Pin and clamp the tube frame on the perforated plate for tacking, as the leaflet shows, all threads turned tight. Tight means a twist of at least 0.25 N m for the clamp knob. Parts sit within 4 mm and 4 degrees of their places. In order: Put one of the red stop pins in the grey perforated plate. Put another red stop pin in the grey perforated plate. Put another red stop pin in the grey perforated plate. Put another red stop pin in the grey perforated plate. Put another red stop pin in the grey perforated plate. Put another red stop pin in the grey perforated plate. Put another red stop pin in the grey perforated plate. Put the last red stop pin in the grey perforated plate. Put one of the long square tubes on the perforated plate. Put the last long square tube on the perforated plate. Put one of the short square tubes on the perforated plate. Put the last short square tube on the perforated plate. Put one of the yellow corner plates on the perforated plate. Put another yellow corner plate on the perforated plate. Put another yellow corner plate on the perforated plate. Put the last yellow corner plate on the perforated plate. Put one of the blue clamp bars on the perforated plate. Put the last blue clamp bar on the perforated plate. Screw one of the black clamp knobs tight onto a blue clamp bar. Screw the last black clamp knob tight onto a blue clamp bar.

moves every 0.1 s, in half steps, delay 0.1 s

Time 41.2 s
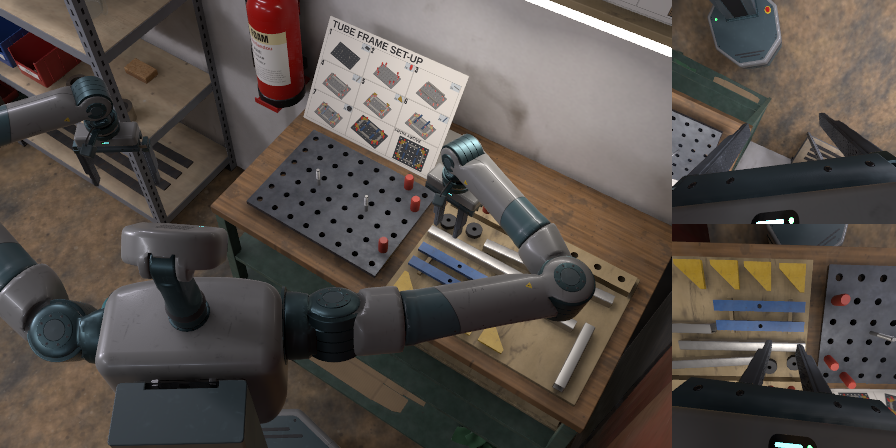C555 R568843492499600500427500569044e601782414 L374815508500600500400500498128e301748465

R659498503500516498500
R659498503502516498500
R659498503502516498500
R659498503500516496500
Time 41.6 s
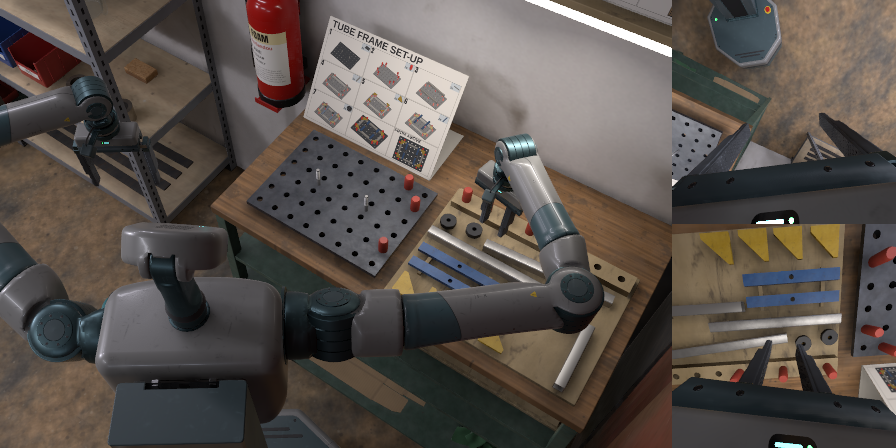C555 R595843493499600500434499575044e602779408 L375815509500600500400500498128e301748465

R654502504500514496500
R644510503500512496500
R626520503500510498500
R590530502500508498500
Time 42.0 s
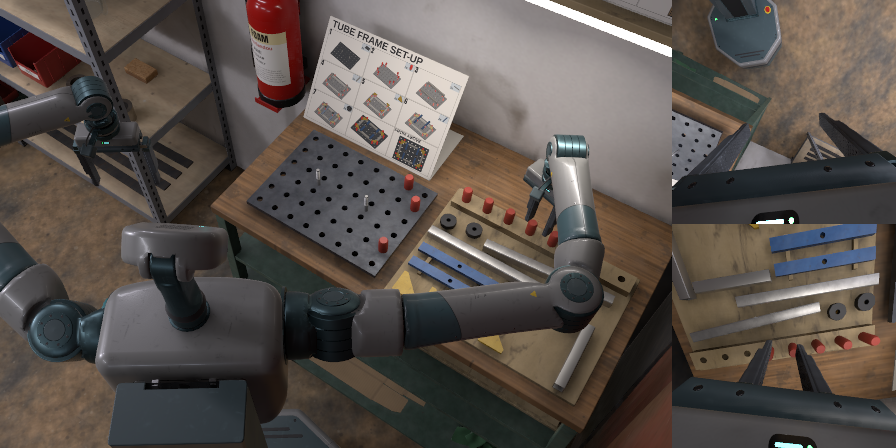C555 R621844493499600500440499580044e602780410 L375815509500600500400500498128e301748465

R556536502
R524526501500502496500
R508512499
hold
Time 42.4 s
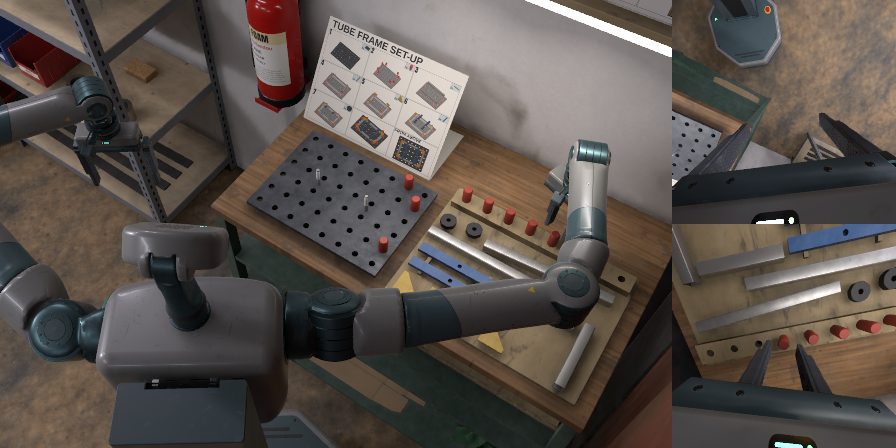C555 R628849494499600500442500581044e602782412 L375815509500600500400500498128e301748465

hold
hold
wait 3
R496498500
hold
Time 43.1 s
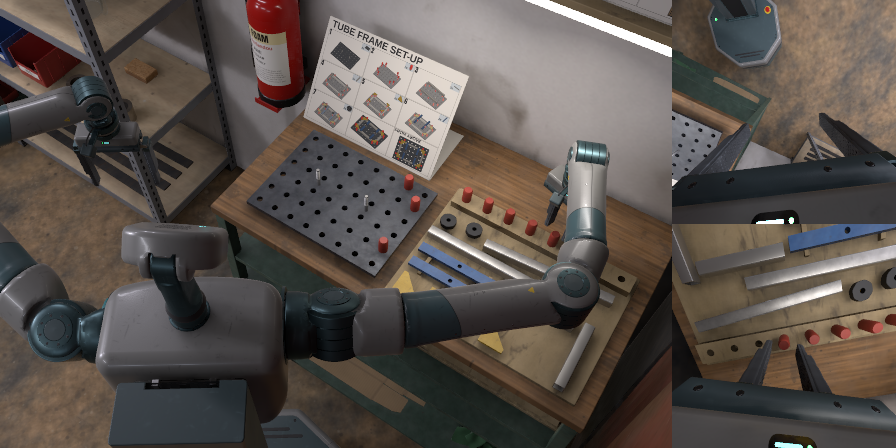C555 R628849494500600500442500581044e602782412 L375815509500600500400500498128e301748465

hold
hold
R498514498
R498530496
R498548496
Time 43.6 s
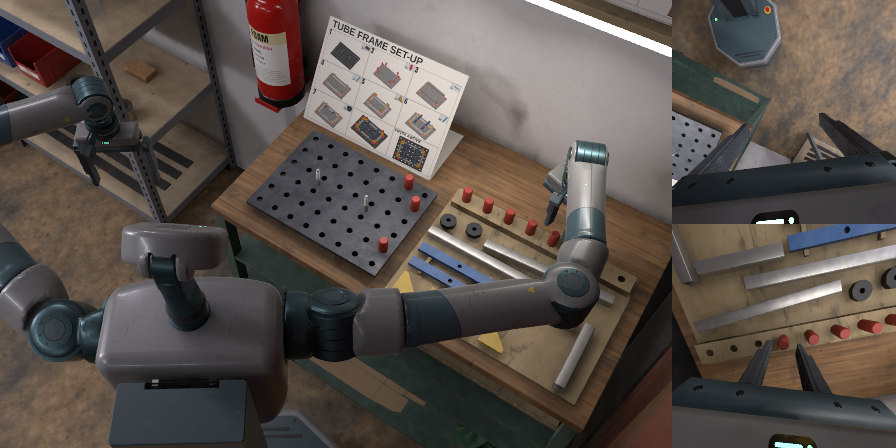C555 R628851494500600500442500581044e602782412 L374815508500600500400500498128e301748465

R498554496
R498542498
R498526498
hold
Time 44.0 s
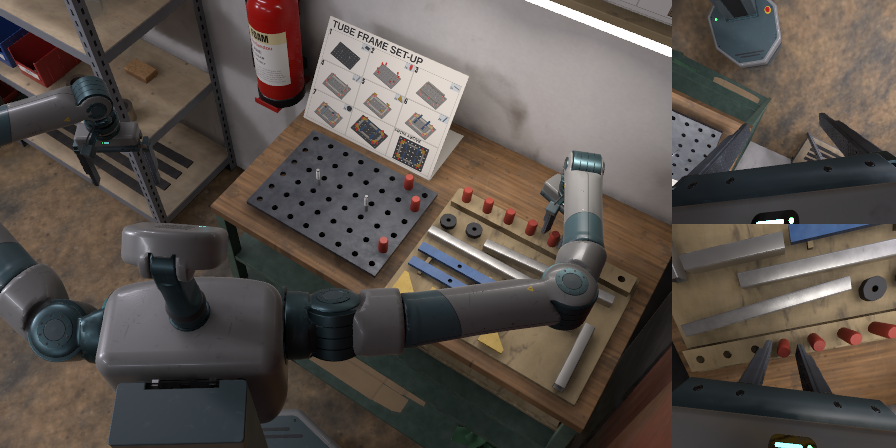C555 R628859493500600500442500581044e602784413 L375815509500600500400500498128e301748465

R496502498500500500460
R496498498500500500460
R498498498500500500473
hold
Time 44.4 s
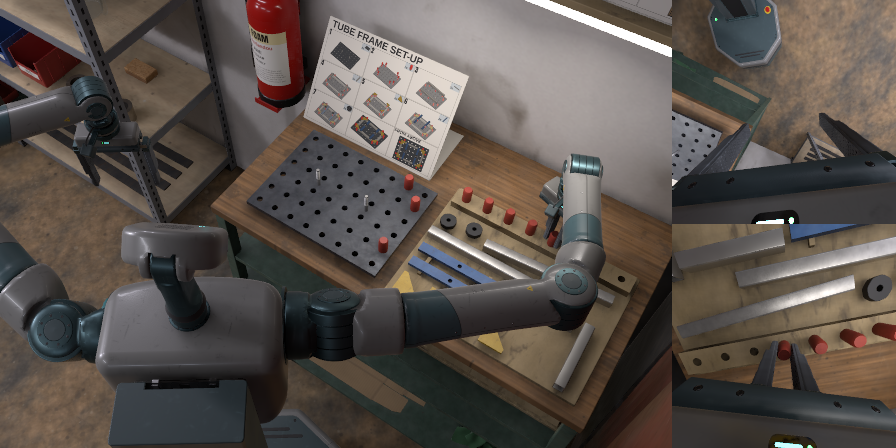C555 R628860493500600500442500581023e602784413 L374815508500600500400500498128e301748465

R498494500
R498480500
R498458500
R496426498
R488398497
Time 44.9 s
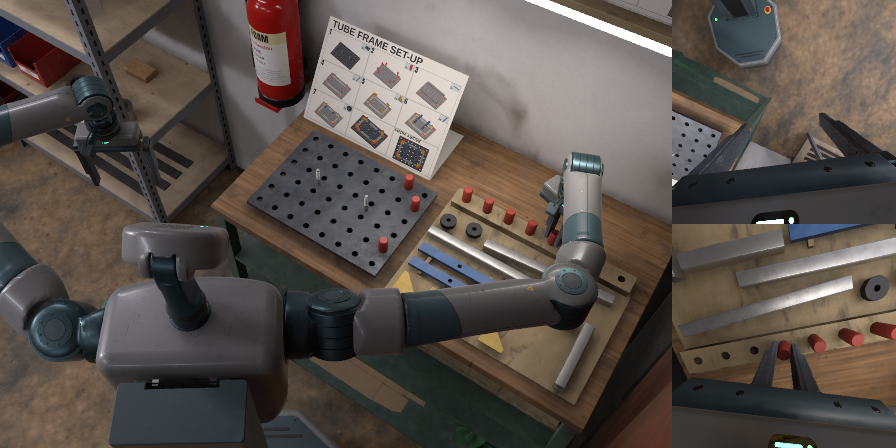C555 R628857494500600500442500581023e602783412 L375815509500600500400500498128e301748465

R462388494500496500500
R430394493500494500500
R390420492500490500500
R360446491500490500500
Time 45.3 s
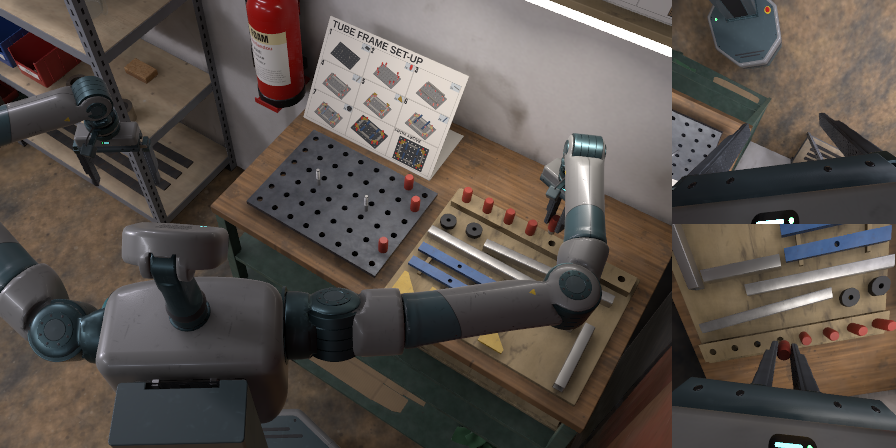C555 R621839493500600500440500580023e602779410 L375815508500600500400500498128e301748465

R338472489500488502500
R330486488500488502500
R326496488500486502500
R324498489500486502500
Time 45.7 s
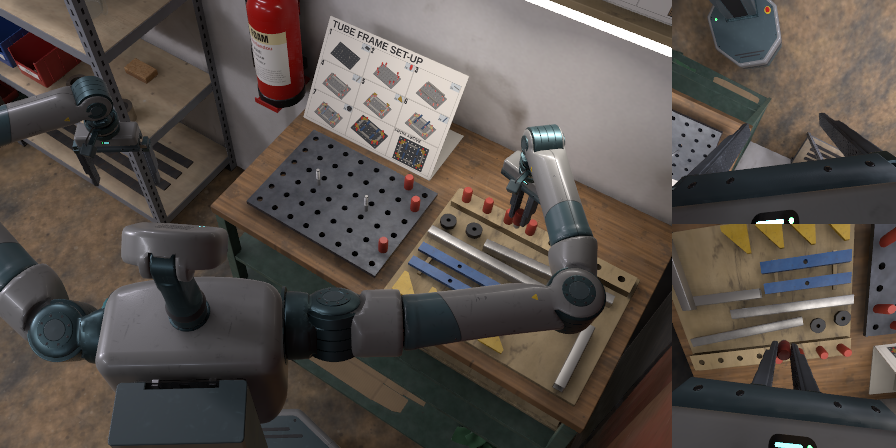C555 R595834492501600500435501576023e602778408 L374815508500600500400500498128e301748465

R324500489500486504500e495518544
R326498488500486504500e491522561
R324498487500486504500e488524575
R324498487500486502500
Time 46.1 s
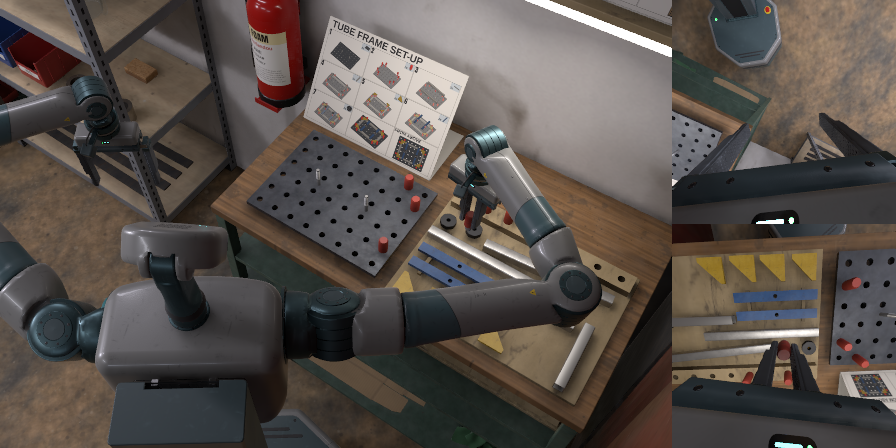C555 R566835491501600501429500570023e601781416 L375815509500600500400500498128e301748465

R324498489500486502500
R326498490498486502500
R326502490498486502500
R328508488498488502500
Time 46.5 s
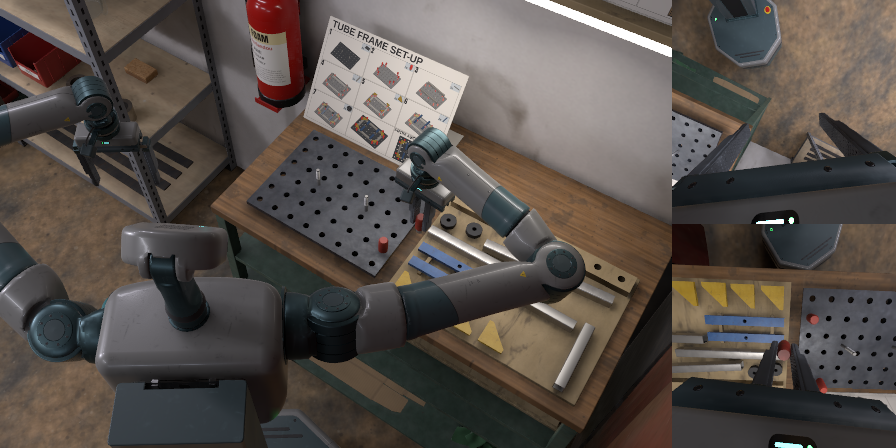C555 R537835489501600501423500564023e595788435 L374815509500600500400500498128e301748465

R340530487500488502500e430542631
R358552489500490502500e434532612
R398576491500492502500e454526572
R438586493500494502500
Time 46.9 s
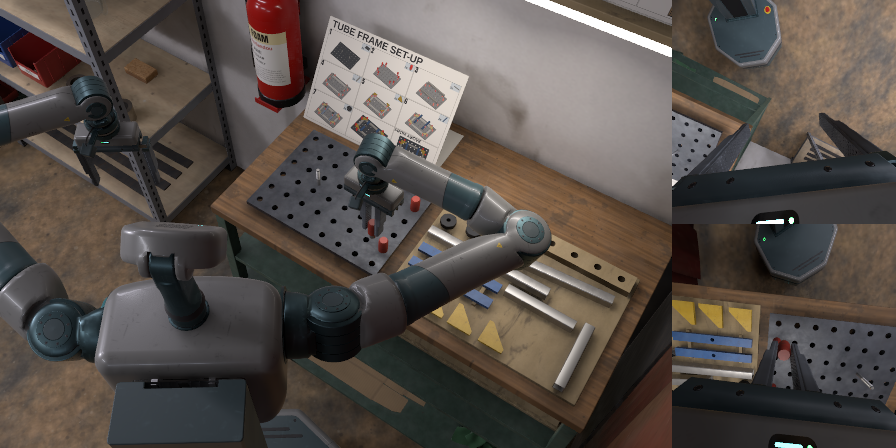C555 R511841488501600500419501559023e585794455 L374815509500600500400500498128e301748465

R472574495
R490552495
R498526496
hold
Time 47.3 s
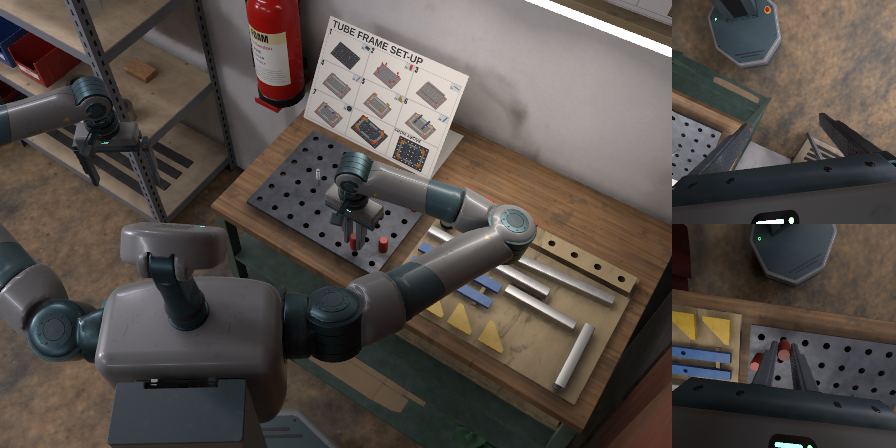C555 R506853487500600500418500557023e583798456 L374815509500600500400500498128e301748465

R498500498
hold
hold
hold
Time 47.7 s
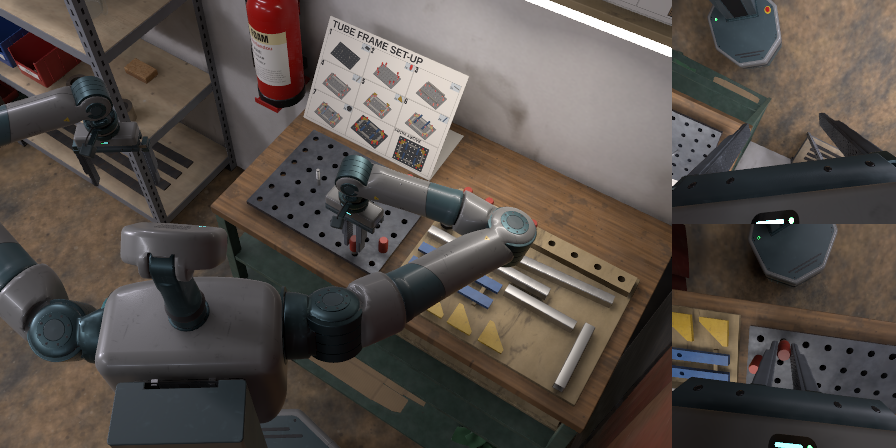C555 R506853487500600500418500557023e583799456 L374815509500600500400500498128e301748465

R500498498
hold
R502500498
hold
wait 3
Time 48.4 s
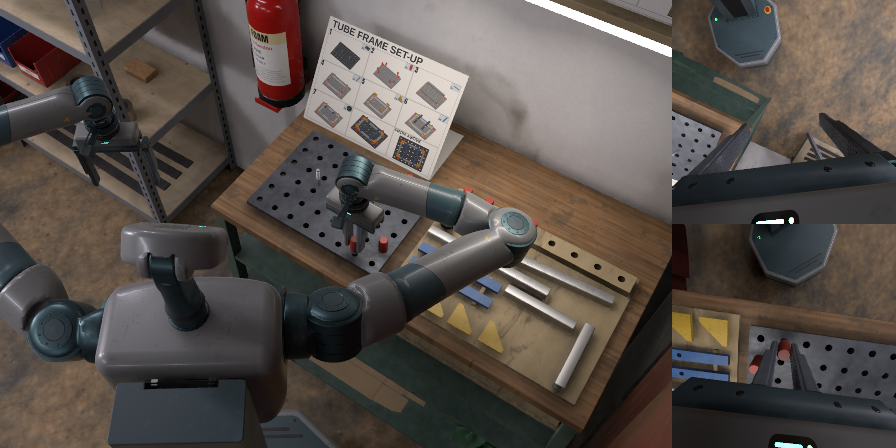C555 R506854487500600500418500557023e584799455 L374815509500600500400500498128e301748465

R500498498
R500502496
R500506496
R498508496
R498510498
R498512498
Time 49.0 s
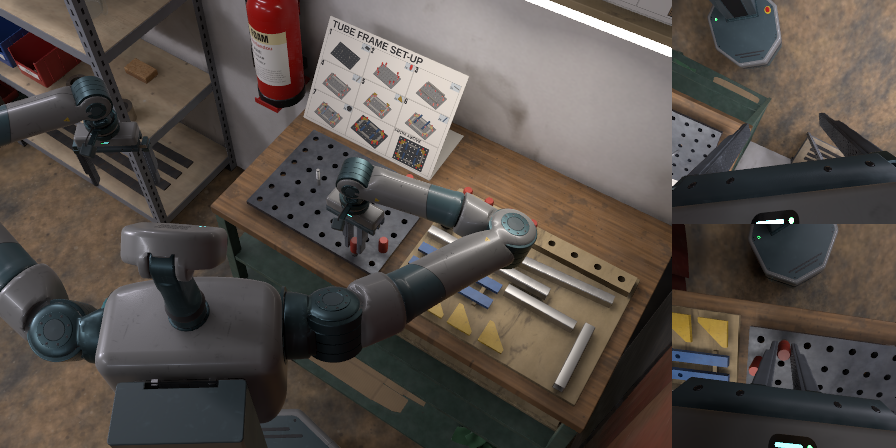C555 R506855487500600500418500558023e584799455 L374815509500600500400500498128e301748465

R500512498
R500512498
R500512498
R500512498
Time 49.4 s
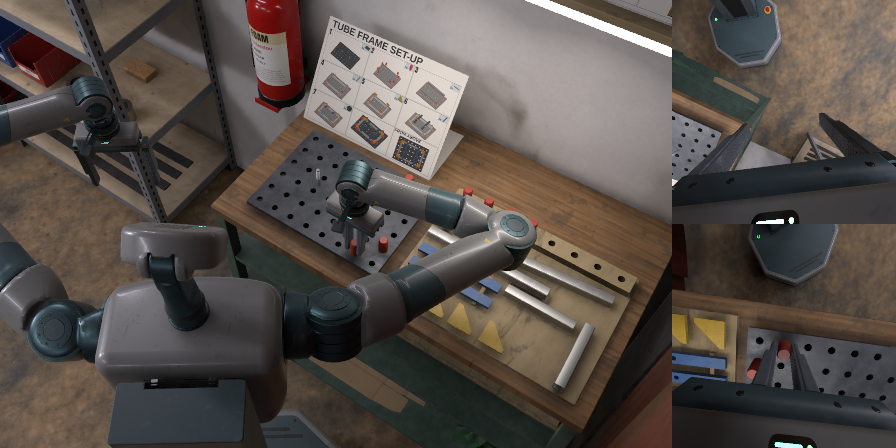C555 R506858487500600500418500557023e584801454 L374815509500600500400500498128e301748465

R500512498
R500510498
hold
hold
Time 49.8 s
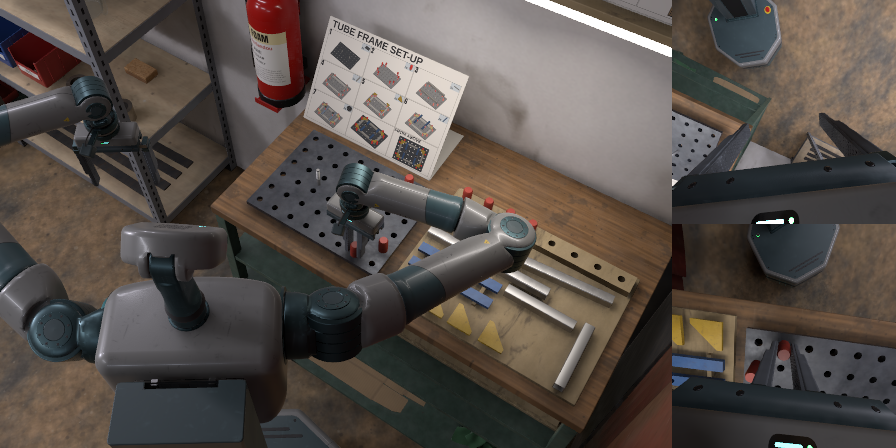C555 R506860487500600500418500557023e584802454 L374815508500600500400500498128e301748465

hold
R498500498500500500512
hold
hold
R500498498
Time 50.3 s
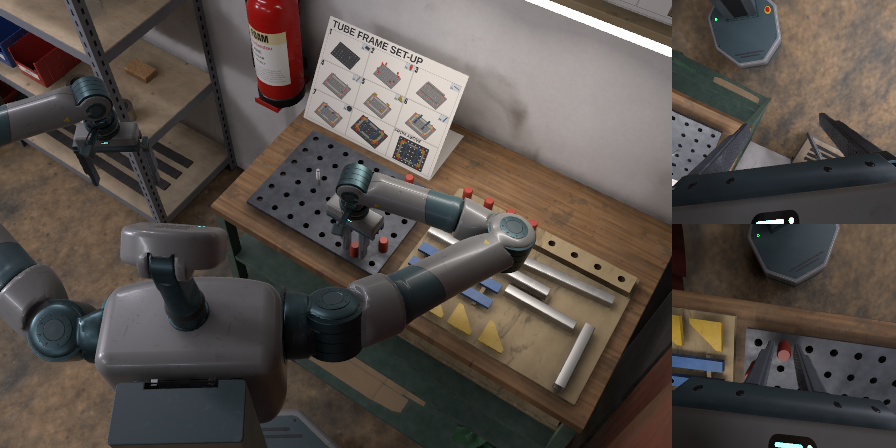C555 R506860487500600500418500557035e584802454 L374815509500600500400500498128e301748465

R500490498
R500474498
R502452498
R506430499
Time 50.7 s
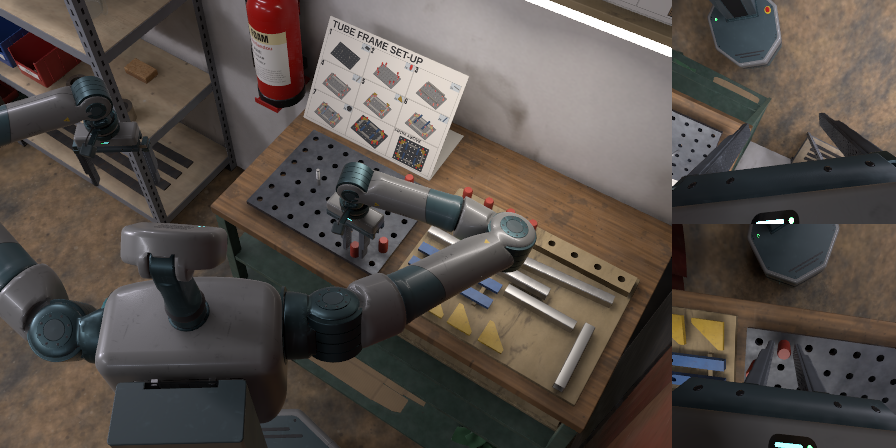C555 R506857487500600500418500558035e584800454 L374815509500600500400500498128e301748465

R526422503500502500509
R562428507
R601444513500504500500
R635464516500506500500
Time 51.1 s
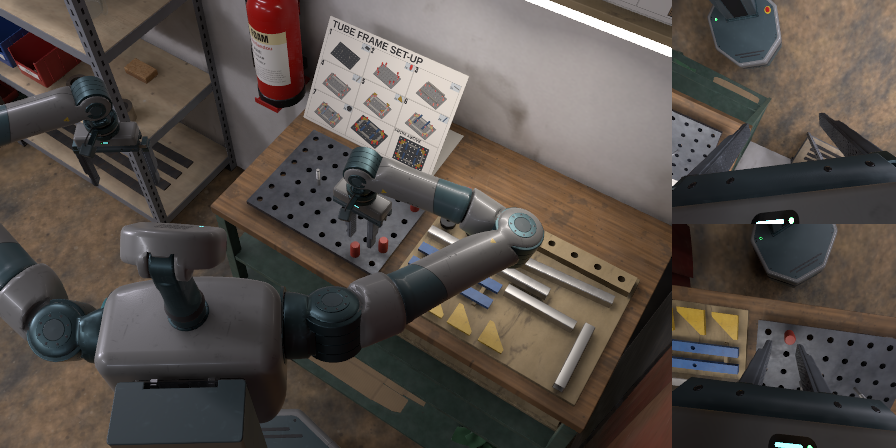C555 R515845488500600500419500558044e589793449 L374815509500600500400500498128e301748465

R655480518500508500500
R663492519500510498500
R665496520500510498500
R663498521500510498500
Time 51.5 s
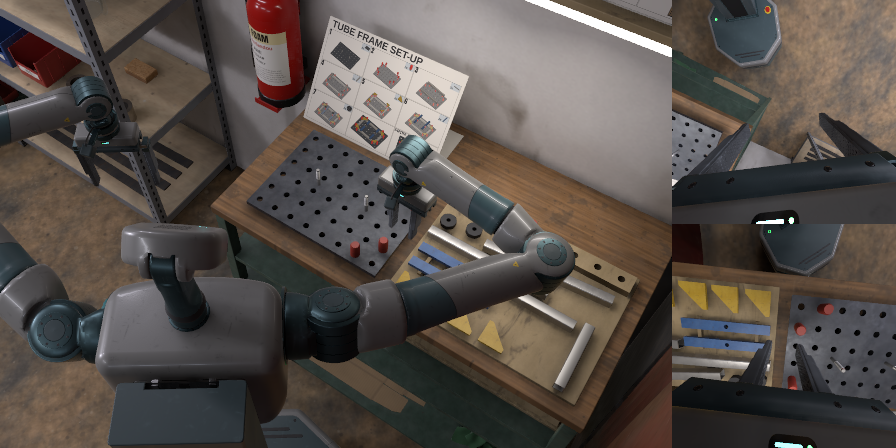C555 R541843492499600500422500562044e598787429 L375815508500600500400500498128e301748465

R663498521500510498500
R663498521502510498500
R665498520502510498500
R665498520502510498500
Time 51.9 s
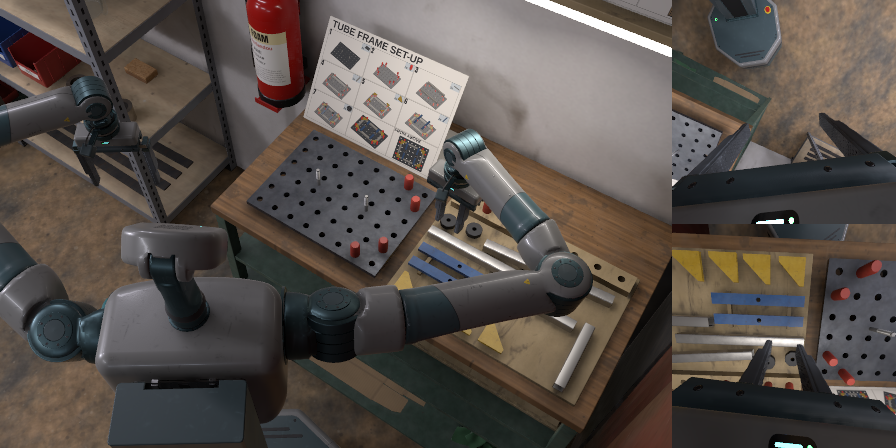C555 R569843496499600500426499567044e601783417 L374815509500600500400500498128e301748465

R665498522500508498500
R663500521500508496500
R657504521500508496500
R647512520500508496500
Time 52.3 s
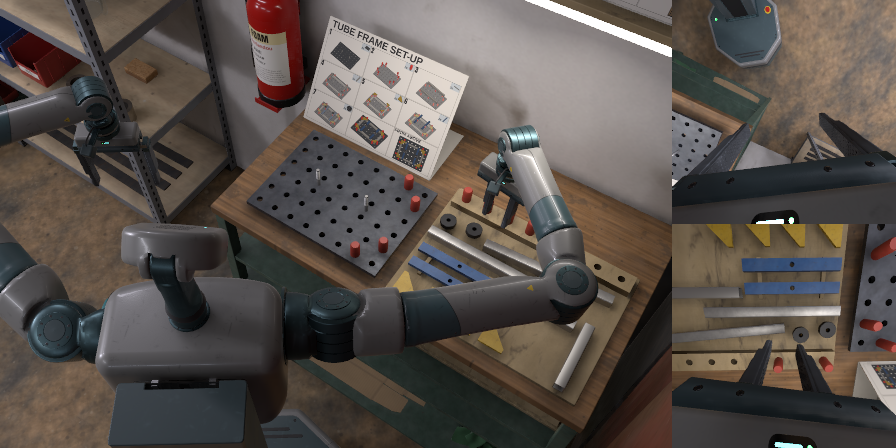C555 R597843500499600500429499570044e601782415 L375815509500600500400500498128e301748465

R623522515e497506526
R585534511502504498500
R550534507
R520522504500502496500
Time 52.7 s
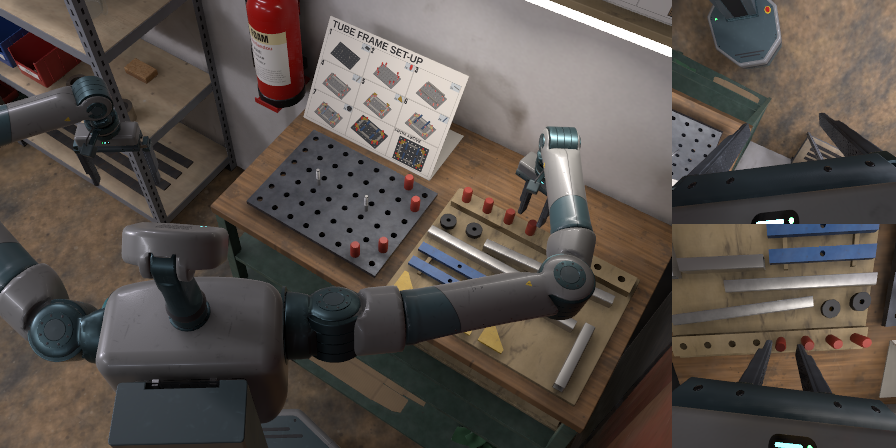C555 R615848502499600500431499572044e601783418 L375815509500600500400500498128e301748465

hold
hold
R498498498
hold
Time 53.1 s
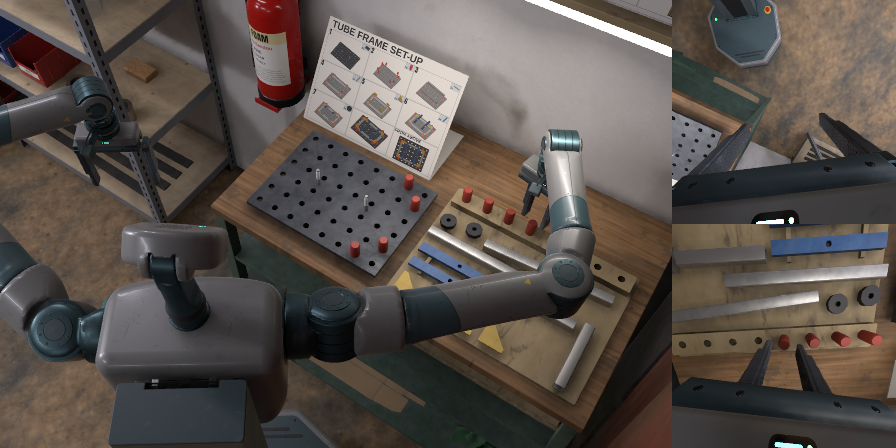C555 R616849502500600500431500573044e601783418 L374815509500600500400500498128e301748465

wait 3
R496496500
hold
hold
R496496498
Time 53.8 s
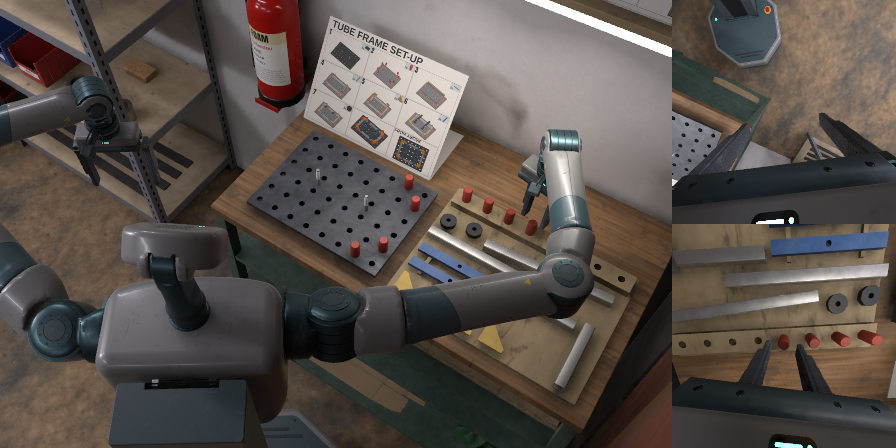C555 R615849502500600500431500573044e601783418 L375815509500600500400500498128e301748465

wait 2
R498514496
R498532496
R498548496
R500552498502500500500
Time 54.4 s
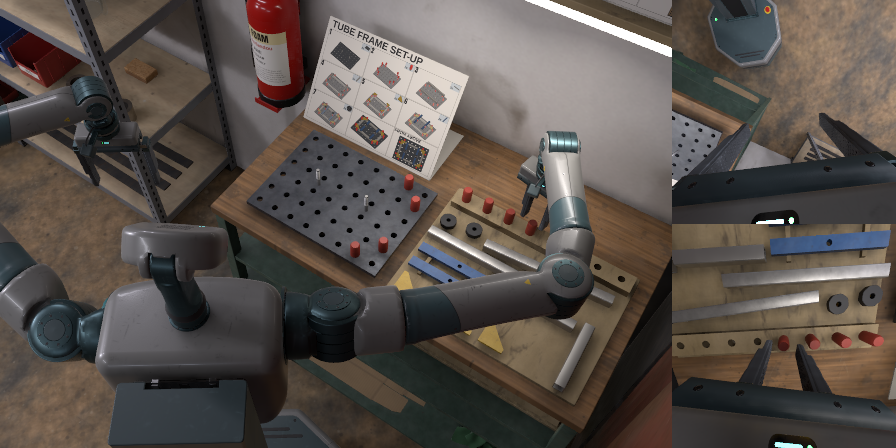C555 R615853502500600499431501573044e601784418 L374815508500600500400500498128e301748465

R498542498
R498526498
R498510498
R498502498500500500460
